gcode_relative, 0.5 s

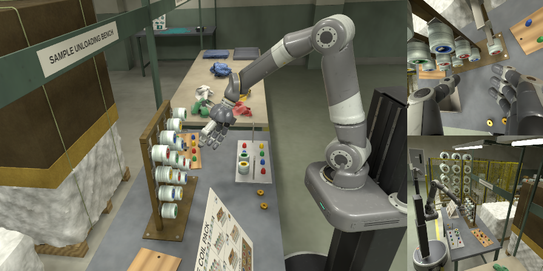R 517 -271 271, 52 17 -84, -45 -78 -44, 66, tips 0 -45 175, 30 44 178, 0 44 178, -30 44 178. Base. Camera 591 766 902, -5 -87 -50, -99 9 -5

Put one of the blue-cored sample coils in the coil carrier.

G91 G1 X61.0 Y34.2 Z29.2 A-17.8 B-12.0 C10.6 S66.9
